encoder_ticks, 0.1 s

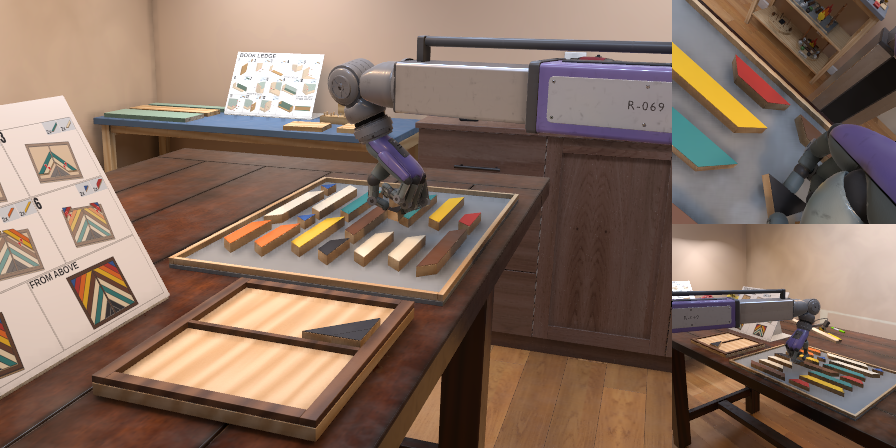R joints 18 89 201 -9 -113 159, 632 -226 42, 21 0 -98, -98 -2 -21, 4, tips 18 29 105, 18 62 104, 7 34 81, -8 30 73, -16 30 64. Torso joints 680. Base. Camera 283 1054 392, 32 -91 -27, -94 -33 1
2251,3065,201,1949,763,3860,4,18,29,105,18,62,104,7,34,81,-8,30,73,-16,30,64,680,0,0,2048

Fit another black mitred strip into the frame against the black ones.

2219,3076,182,1913,773,3764,0,18,38,100,20,54,101,7,33,77,-8,29,69,-16,30,61,680,0,0,2048
